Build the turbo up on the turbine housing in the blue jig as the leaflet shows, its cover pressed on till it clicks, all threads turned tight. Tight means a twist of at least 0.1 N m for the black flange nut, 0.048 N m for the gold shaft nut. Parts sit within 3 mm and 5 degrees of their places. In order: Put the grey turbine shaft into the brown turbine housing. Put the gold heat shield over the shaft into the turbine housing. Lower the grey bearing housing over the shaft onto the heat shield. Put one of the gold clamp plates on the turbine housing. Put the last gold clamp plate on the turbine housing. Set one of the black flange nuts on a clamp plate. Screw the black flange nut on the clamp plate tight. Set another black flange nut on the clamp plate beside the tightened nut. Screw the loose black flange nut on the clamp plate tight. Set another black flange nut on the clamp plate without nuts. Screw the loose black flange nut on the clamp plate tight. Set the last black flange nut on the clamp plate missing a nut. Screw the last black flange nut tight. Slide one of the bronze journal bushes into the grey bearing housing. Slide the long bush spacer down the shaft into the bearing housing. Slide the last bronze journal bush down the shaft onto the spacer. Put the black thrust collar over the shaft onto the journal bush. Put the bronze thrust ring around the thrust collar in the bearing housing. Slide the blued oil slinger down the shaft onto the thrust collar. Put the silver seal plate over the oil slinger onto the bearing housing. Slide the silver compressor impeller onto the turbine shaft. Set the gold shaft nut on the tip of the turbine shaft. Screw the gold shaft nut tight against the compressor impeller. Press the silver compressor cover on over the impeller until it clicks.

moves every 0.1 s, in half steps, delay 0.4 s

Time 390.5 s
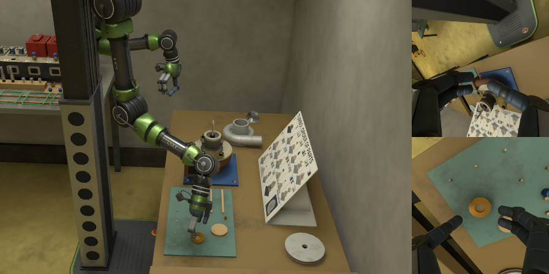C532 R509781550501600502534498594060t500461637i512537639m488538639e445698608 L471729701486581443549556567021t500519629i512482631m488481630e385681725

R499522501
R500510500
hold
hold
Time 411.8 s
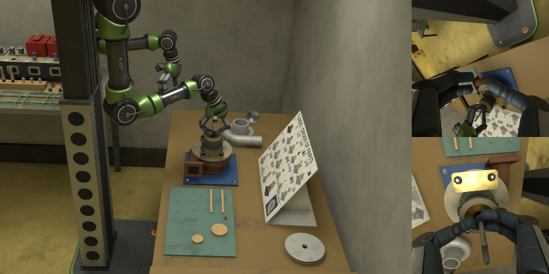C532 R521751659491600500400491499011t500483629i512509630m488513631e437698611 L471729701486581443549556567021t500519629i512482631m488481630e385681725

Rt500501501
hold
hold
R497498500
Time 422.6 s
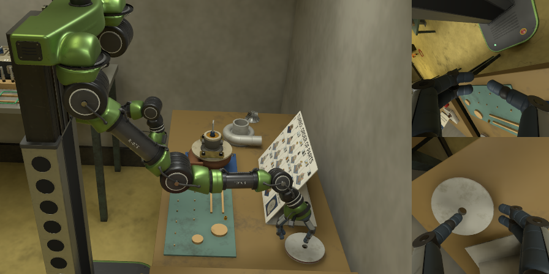C532 R593785548505600498406505534065t500459646i512540647m488540646e489716544 L461770625485581443549556566021t500519629i512482631m488481630e375723649

hold
hold
hold
Rt500505500i500495500m500495500
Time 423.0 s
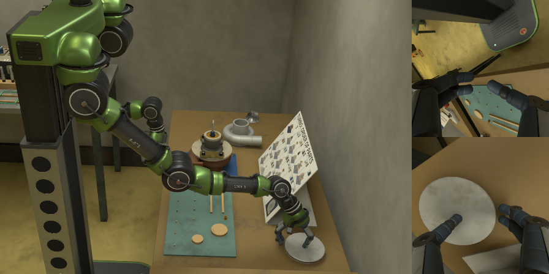C532 R593791548505600498406505534065t500459646i512540647m488540646e491715544 L461770625485581443549556566021t500519629i512482631m488481630e375723649

hold
Rt500500499i500495500m500495500
Rt500499500i500495500m500495500
Ri500495500m500495500
Ri500495500m500495500
Rt500501500i500499500m500499500
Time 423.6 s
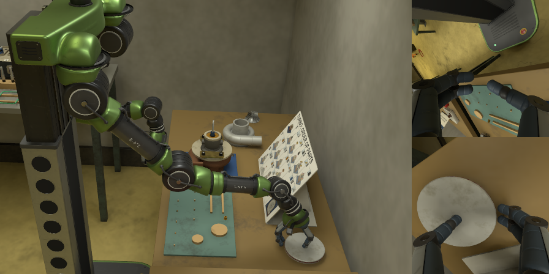C532 R593792548505600499406505534060t500460646i512538647m488537646e491715544 L461770625485581443549556566021t500519629i512482631m488481630e375723649

Rt500508499i500496499m500496499
Rt500514498i500492499m500492499
Rt500517497i500489498m500489498
Ri500489498m500489498
Rt500516497i500486497m500487497
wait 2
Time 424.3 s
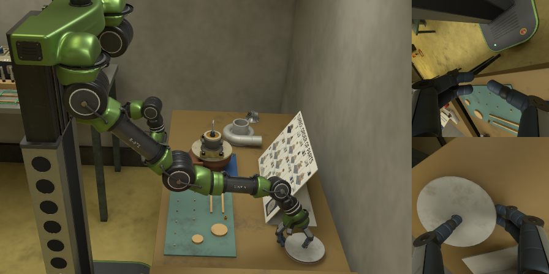C532 R593792548505600499406505534054t500462645i512533647m488533646e491715544 L461770625485581443549556566021t500519629i512482631m488481630e375723649

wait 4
R497492500
R497486500
R496474501
R491462503499502499500
R470458509499512499500
R444460516499522499500
R413470524500536497500
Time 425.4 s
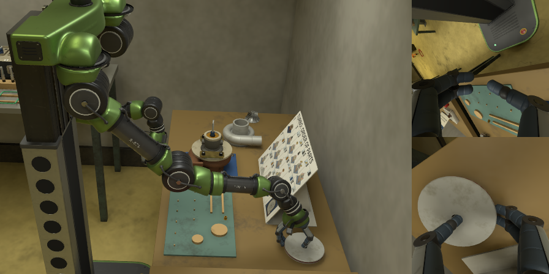C532 R593791548505600499406505534053t500462645i512532646m488532646e490715544 L461771625485581443549556566021t500519629i512482631m488481630e375723649

R389480530499546499500
R376490534500552500500
R374496535500552500500
R390504531500546500500
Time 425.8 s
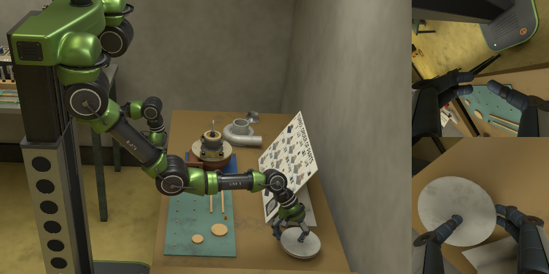C532 R587785549505600498409505542053t500462645i512532646m488532646e485720545 L461770625485581443549556566021t500519629i512482631m488481630e375723649

R411514525499538499500
R444524516497524500500
R470532509
R489530502499504501500
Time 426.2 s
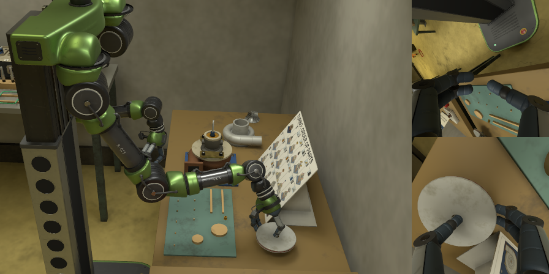C532 R567784555504600497425505566053t500462645i512532646m488532646e469729547 L461770625485581443549556566021t500519629i512482631m488481630e375723649

R494524500
hold
R499502499
hold
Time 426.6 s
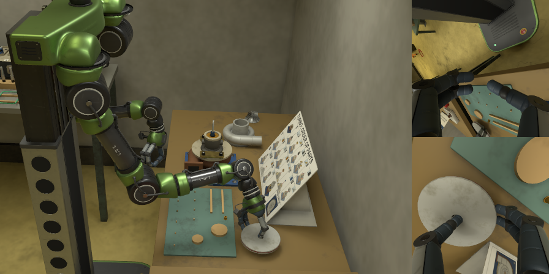C532 R558789558504600496435506576053t500462645i512532646m488532646e462732547 L461770625485581443549556566021t500519629i512482631m488481630e375723649

hold
hold
R499498501t500508499i500493499m500493499
Rt500499500i500499500m500499500
Rt500499500i500502500m500502500
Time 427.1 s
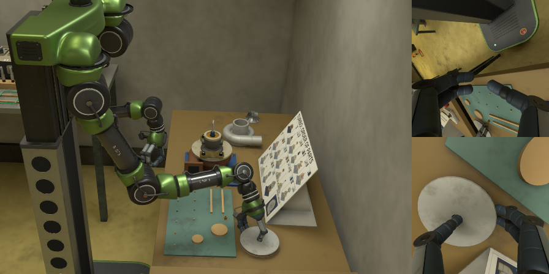C532 R557792558503600496435505576053t500462645i512532646m488532646e462732547 L461770625485581443549556566021t500519629i512482631m488481630e375723649

Rt500498500i500503500m500503500
Rt500497500i500504500m500504500
Rt500497500
Ri500503500m500503500
Rt500499500i500504500m500504500
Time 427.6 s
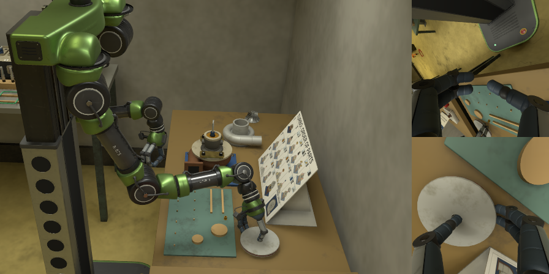C532 R557792558503600496435505576056t500460645i512533647m488533646e462732547 L461770625485581443549556566021t500519629i512482631m488481630e375723649

Rm500503500
hold
R499498499
R499494499t500499500
R499486499
R499478499
R499468499
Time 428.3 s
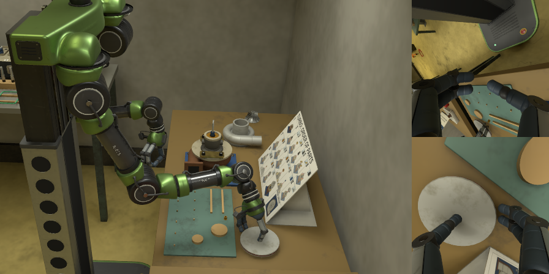C532 R557791558504600496435506576064t500458645i512540647m488539646e462732547 L461771625485581443549556566021t500519629i512482631m488481630e375723649

R497458500t500501500
R497456500
R497462500m500501500
R497474500
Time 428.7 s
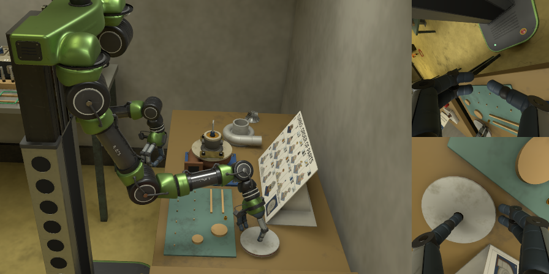C532 R558789558504600496435506576065t500458645i512540647m488539646e462732547 L461771625485581443549556566021t500519629i512482631m488481630e375723649

hold
hold
hold
hold
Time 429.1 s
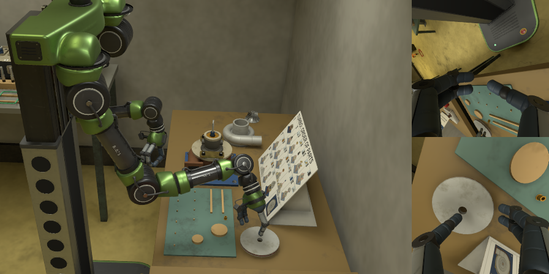C532 R557783558504600496435506576064t500458645i512540647m488540646e462732547 L461770625485581443549556566021t500519629i512482631m488481630e375723649

R499498499t500510501i500493500m500493500
Rt500509501
Rt500516498
Rt500515497m500497500
Rt500515496
Rt500514496
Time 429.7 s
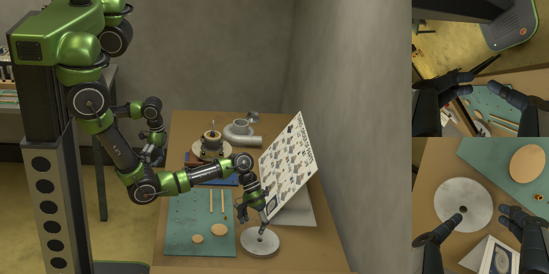C532 R557782558504600496435506576062t500460645i512539647m488539646e462732547 L461770625485581443549556566021t500519629i512482631m488481630e375723649

Rt500512496
Rt500511497
Rt500510497
Rt500509497
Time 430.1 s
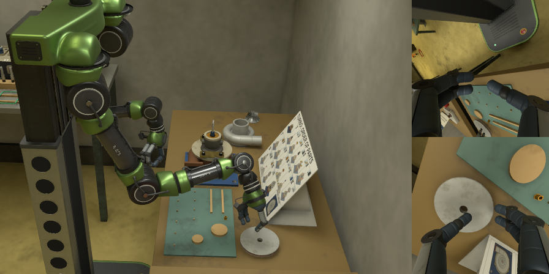C532 R557781558504600496435506576038t500478643i512533647m488533646e462732547 L461770625485581443549556566021t500519629i512482631m488481630e375723649

Rt500509497
Rt500509497
Rt500509497
Rt500509497 Lt500499505i500506502m500506502
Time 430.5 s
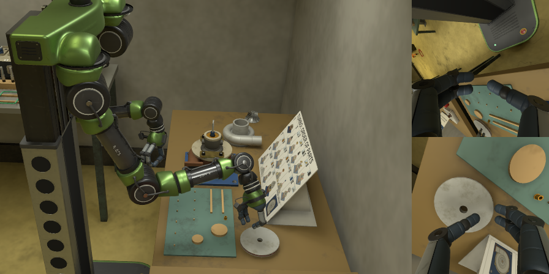C532 R557781558504600496435506576024t500492639i512533647m488533646e462732547 L461770625485581443549556566021t500519629i512482631m488481630e375723649

Rt500509496 Lt500494504i500502503m500503503
Rt500509496 Lt500494504i500501503m500502503
Rt500507496 Lt500494504i500497504m500498504
Lt500493504i500497504m500497504
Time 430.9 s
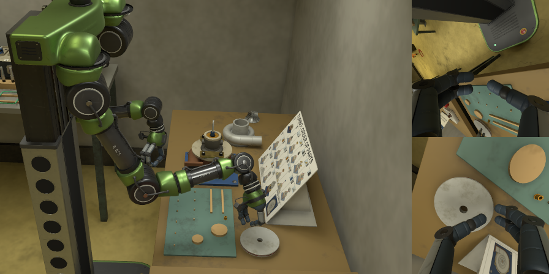C532 R557781558504600496435506576013t500503636i512533647m488533646e462732547 L461770625485581443549556566021t500519629i512482631m488481630e375723649

Lt500493503i500497503m500496503
Lt500492502i500496503m500496503
Lt500490499i500496503m500496503
Lt500489498i500496503m500497503
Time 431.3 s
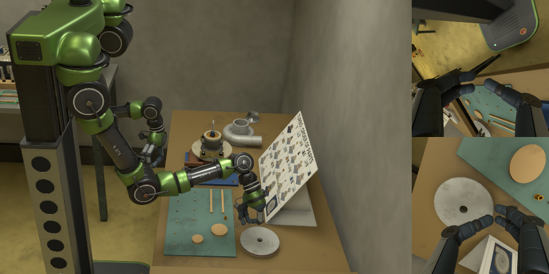C532 R557781558504600496435506576003t500513631i512533647m488533646e462732547 L461770625485581443549556566013t500514635i512483634m488484634e375723649

Lt500488496i500497503m500497503
Lt500488495i500496503m500497503
Lt500488495i500496503m500496503
Lt500491496i500496503m500496503
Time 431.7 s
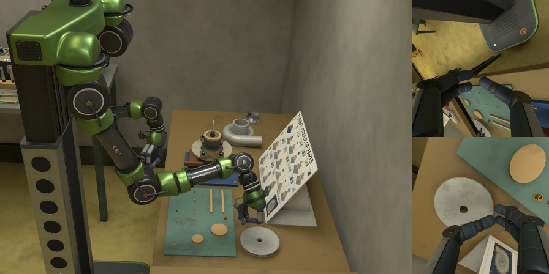C532 R557781558504600496435506576001t500515630i512533647m488533646e462732547 L461770625485581443549556566009t500505638i512479639m488479638e375723649

Lt500494497i500496503m500496503
Li500496503m500496503
Li500496502m500496502
Lm500496502
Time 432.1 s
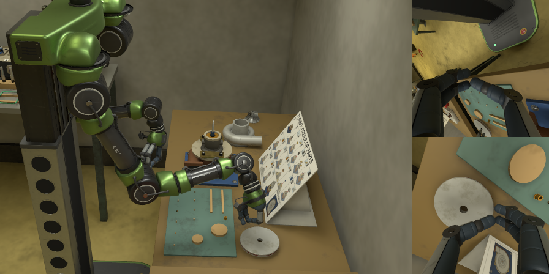C532 R557781558504600496435506576001t500515630i512533647m488533646e462732547 L461770625485581443549556566000t500491633i512474642m488475642e375723649

Li500498501
L496498498
hold
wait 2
R503502500510512496500
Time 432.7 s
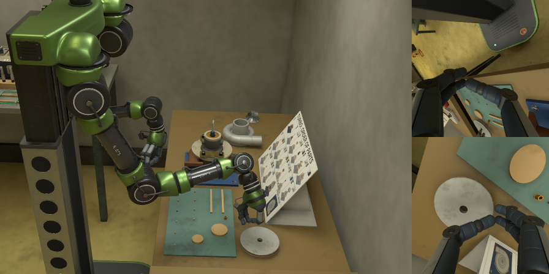C532 R557781558504600496435506576001t500515630i512533647m488533646e462732547 L461770625485581443549556566000t500485630i512468646m488468646e375723649

R507504499520526492500 L501500499500498500500
R507502490540548484500 L512504492496492501500
R503498483556566478500 L526508481490482501500
R495494474566582474500 L542508463480462502500
R491488470570592473500 L556506448470442506500
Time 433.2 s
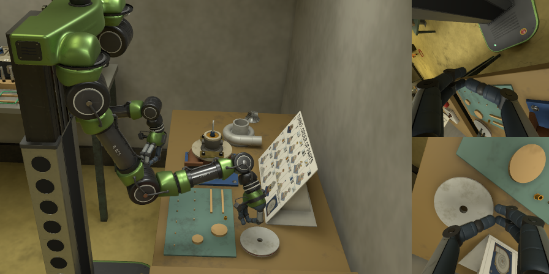C532 R558782558504600497436505577001t500515630i512533647m488533646e462732547 L461770625485581443549556566000t500485630i512467647m488467647e375723650

R491488470572598477500 L563500433461424511500
R494490473573600484500 L569496425456414517500
R499492476573602490500 L575494416451412524500
R502494479571602497500 L585498412449412531500
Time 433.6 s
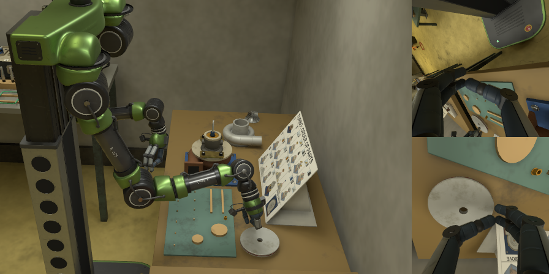C532 R559782557519596521466486593001t500515630i512533647m488533646e459734543 L465771622490577437542560568000t500485630i512467647m488467647e377724650

R502494479569604504500 L595500411449412536500
R502494479569604510500 L602502413449412542500
R504492477569604515500 L610504422452410548500
R504492480567602519500 L613506430453410555500
